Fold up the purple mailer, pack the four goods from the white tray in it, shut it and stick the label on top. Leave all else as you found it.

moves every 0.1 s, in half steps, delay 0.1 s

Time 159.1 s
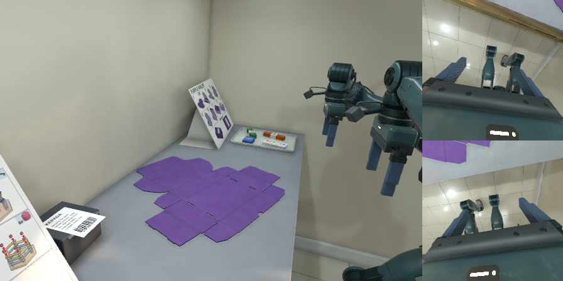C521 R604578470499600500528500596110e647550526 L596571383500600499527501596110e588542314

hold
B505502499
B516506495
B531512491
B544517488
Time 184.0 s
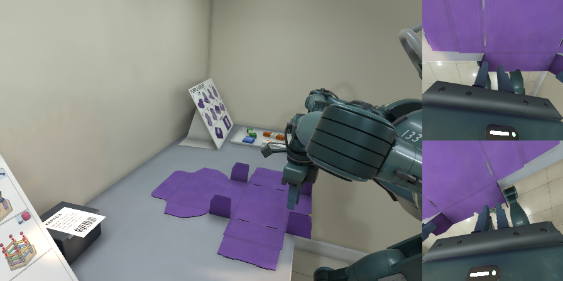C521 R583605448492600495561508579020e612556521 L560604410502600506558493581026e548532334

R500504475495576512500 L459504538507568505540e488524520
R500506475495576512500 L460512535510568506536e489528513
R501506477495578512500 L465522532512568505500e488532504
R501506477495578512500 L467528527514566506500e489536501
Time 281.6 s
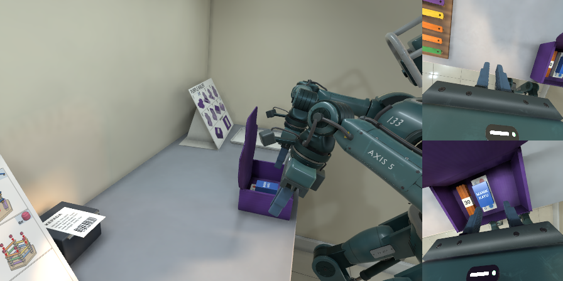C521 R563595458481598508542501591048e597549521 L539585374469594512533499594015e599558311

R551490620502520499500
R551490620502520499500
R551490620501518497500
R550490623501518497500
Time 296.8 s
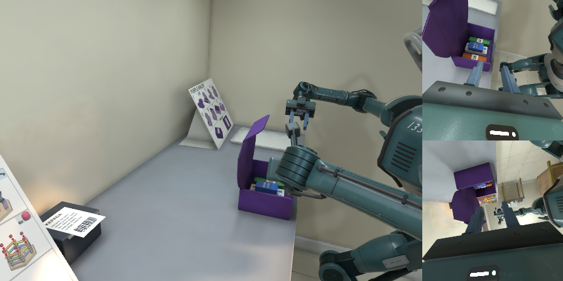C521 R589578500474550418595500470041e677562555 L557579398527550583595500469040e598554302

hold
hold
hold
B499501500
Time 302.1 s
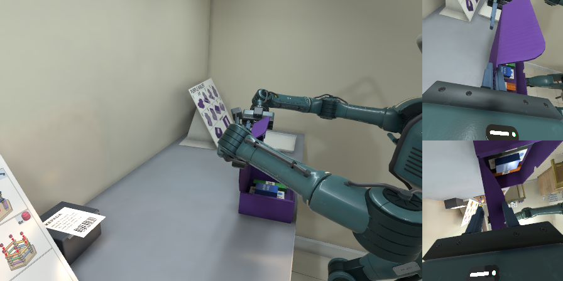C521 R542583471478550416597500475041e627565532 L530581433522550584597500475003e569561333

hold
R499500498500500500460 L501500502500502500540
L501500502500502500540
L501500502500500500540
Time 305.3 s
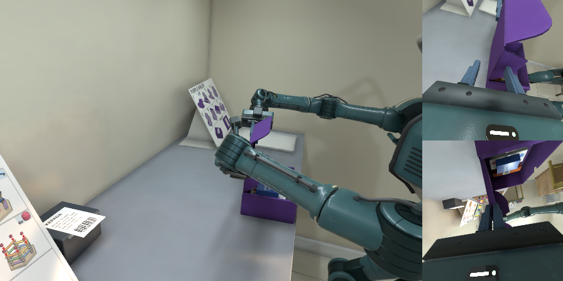C521 R542582471480550416597500477005e626564531 L529584425522550584597500474054e571563328

L509500518
hold
hold
hold
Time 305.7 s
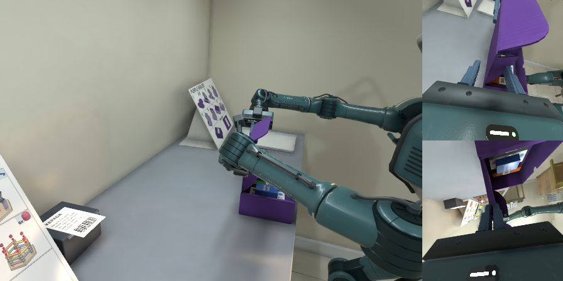C521 R542582471479550416597500476005e627564531 L531584428523550584597500474054e571563329

R505500497502502508500 L517504498502498508486
R513502494504502518500 L532510493503498516500
R523504493506502530500 L539514490508500530500
R530506490509500540500 L534514492513500540500
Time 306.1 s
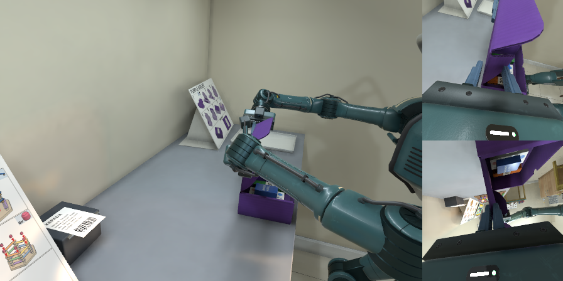C521 R543583470475550417597506475005e629565533 L534585428519550584597506475040e573564325

R539512488511500550500 L536520491516500550500
R541518489515500557500 L536526491514500556500e541512447
R543526488516500559500 L536530491515502557500e541510451
R539530490513500558500 L532532493515502557500
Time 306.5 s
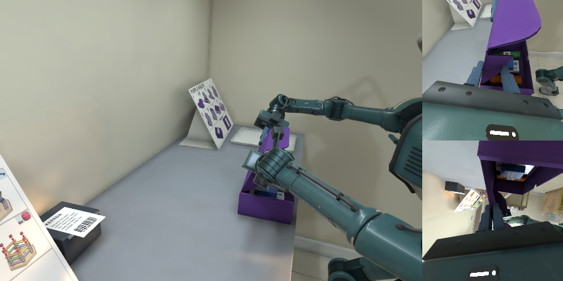C521 R552585468456545422586547478005e646570542 L542589426499545590586546478040e583567311

R534532492512500552500 L526532494515500553500
R528530493511500546500 L521530497514500547500
R522526494507500537500 L514526497512500539500
R515522495505500529500 L510520497508500530500
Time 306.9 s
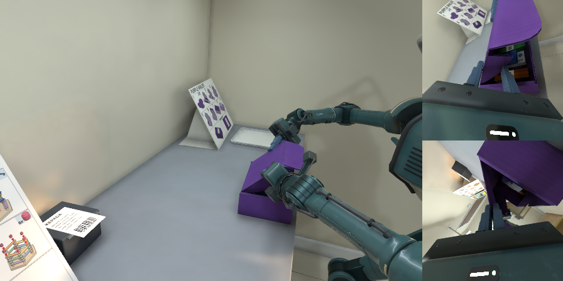C521 R558590466442534426565574484005e655575545 L547595424486534593565574483040e588571306

R508514498503500514500 L505512497503500516500
R504508498500500504500
R500504500
L498500501
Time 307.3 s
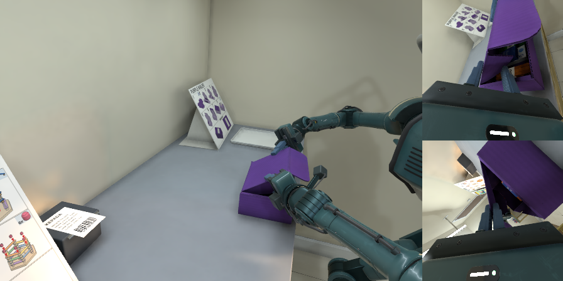C521 R560593466438528427554583487005e658578545 L549597424482528594554583486040e591574305

hold
hold
L499500503
hold
L499500503
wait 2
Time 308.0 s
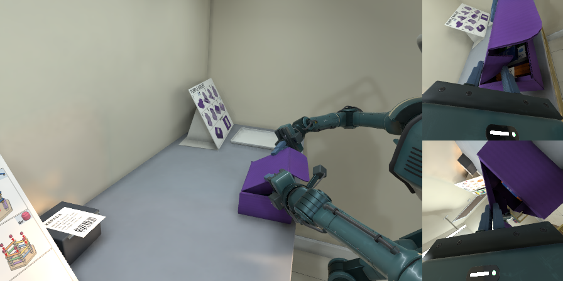C521 R560593466438528427554583486005e658578545 L549597424482528594554583486040e590574305

R499504498497500499535
hold
hold
hold
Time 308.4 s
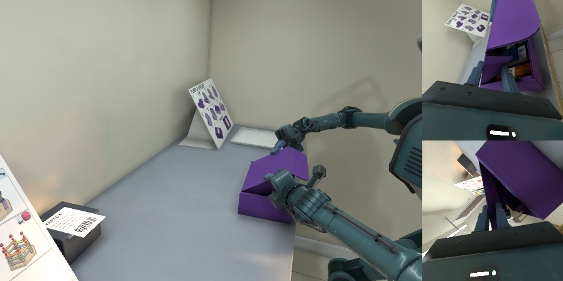C521 R560593466438528427554583486024e659578545 L549597424482528594554583486040e590574305

hold
hold
R501500502
R510498520501500502500 L502506499502500504500
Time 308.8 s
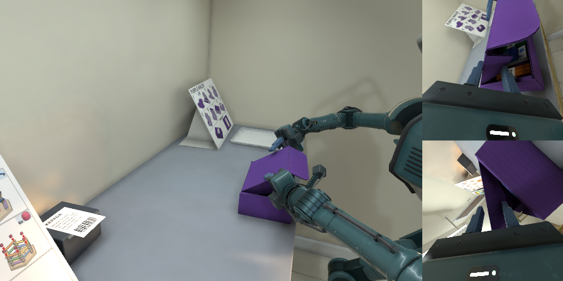C521 R560593466438528427554583486040e659578545 L549597424482528594554583486041e590574305

R521494543502500504500 L504510498503500512500
R532490560502504495500 L504514498503500516500
R538490564504510480500 L504512498504500513500
R539482543507514463500 L501508497502500508500
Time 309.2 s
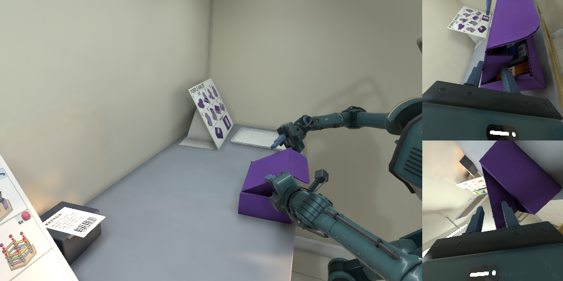C521 R565592475437530429556582485040e669575547 L549599424480525595547587487040e592577304

R541476516507516450500
R539472492510518444500e487444504
R535472476519522444500 L500508500500500500500
R534468465526526443500
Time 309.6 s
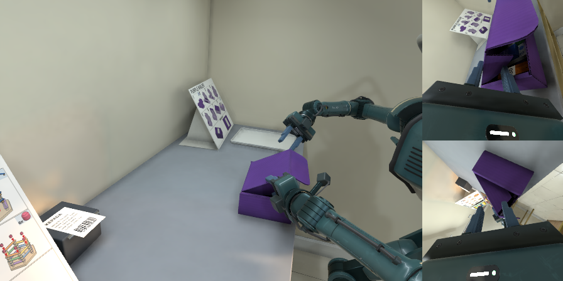C521 R573588478442552437576563482040e670566549 L549599424479524595545589488040e592577304

R530472447537528448500
R522476427550530457500
R512480412559532475500
R504482404560532500500
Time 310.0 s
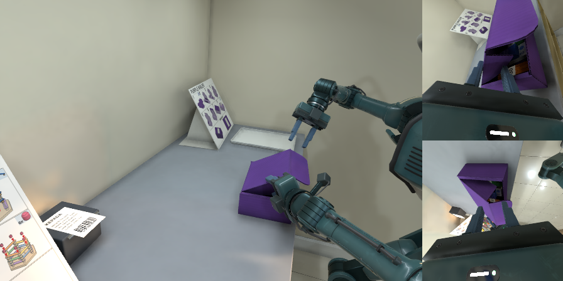C521 R579582467457583465590537479040e648553544 L549599424479523595545589488040e592577304

R497488403553528525500e372392367
R490494402544520550500e396410355
R487496415535514558500e419434357
R490498434524508548500e444458381
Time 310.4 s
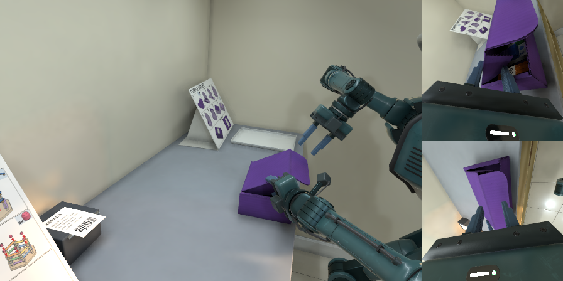C521 R579579445437577512574564480040e616529509 L549599424479523595545589488040e592577304

R493498459513504531500
R497500481505500515500
hold
hold
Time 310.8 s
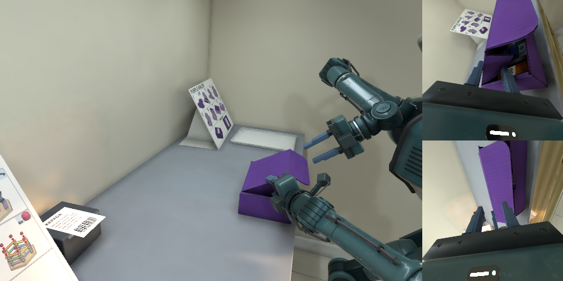C521 R577578437423561520559579484040e612526499 L549599424479523595545589488040e592577304

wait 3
R498502501
hold
hold
R498500501
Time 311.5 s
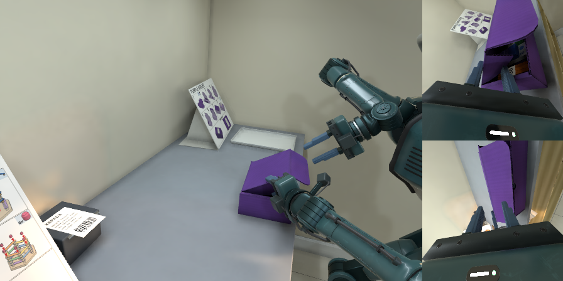C521 R577578437423561519559579485040e612526499 L549599424479523595545589488040e592577304

hold
R496502502500502500500
R483514506503504512500 L500514500
R466526512507506523500 L500518500500500500500
R468532511505504520500 L500520500
R477532507
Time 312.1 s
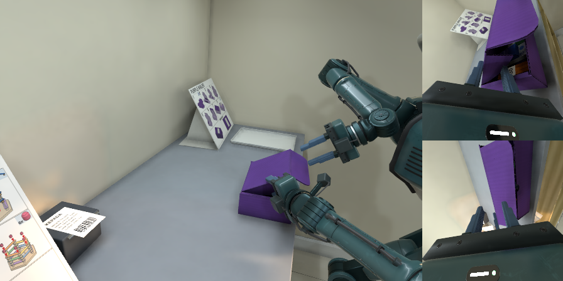C521 R574581439419554523552584485040e610527497 L549599424479523595544589488039e592578304

R482530504 L500518500
R480526505
R478524506
R478520506
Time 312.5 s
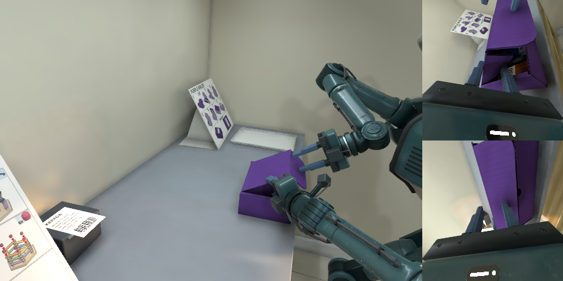C521 R570587440418551524549586485040e608531496 L549599424479523595544589489039e593578304

R477518507
R475514508
R473514509
R475512508
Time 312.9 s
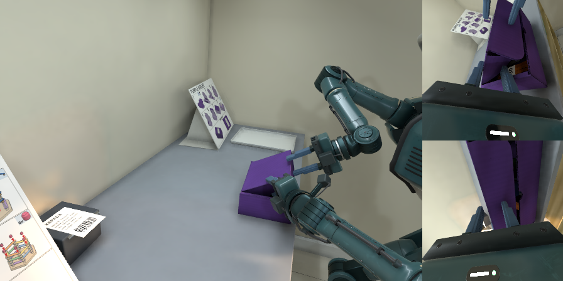C521 R566590441417551524549586485040e608533497 L549599424479523595544589489038e593578304

R485518505503500505500
R498524501504500513500
R507532496506500517500
R512534497505500515500e484506459 L503516501
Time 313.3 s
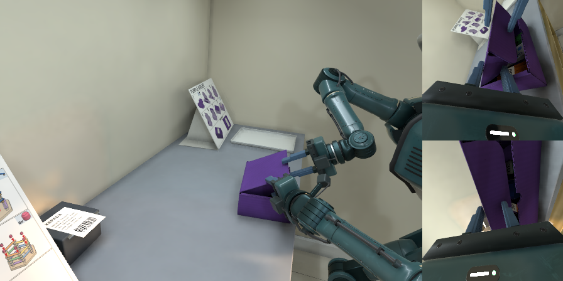C521 R564593442415547524546588487040e607535496 L549599424479522595544589489038e593578304

R513530496497500490500e500484482 L500504500
R513516496490502461500e516476523 L498490492
R515508495483502442500e524484553 L490480467
R516508497480500436500 L481478438
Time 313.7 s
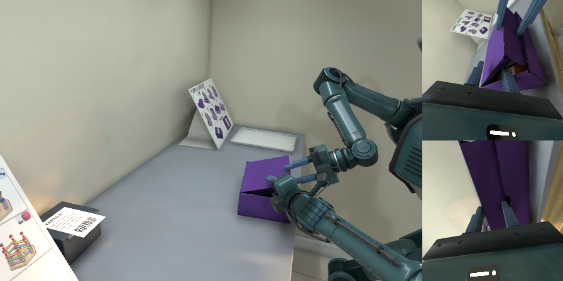C521 R566598441419553524551585486041e606533493 L549598423479523595545589488040e592578304

R515510495482498440500 L484484450
R513514494483498448500 L495494480
R511526495490500465500
R508534498493500481500 L500500500
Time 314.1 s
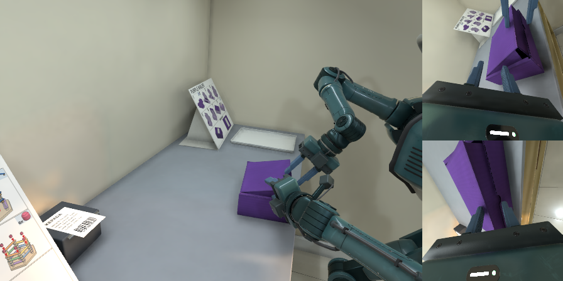C521 R569600440448584515581555477040e610535503 L547595414479524595545589488040e598576299

R506538499
R503534501499500498500
R500522500
R500508500
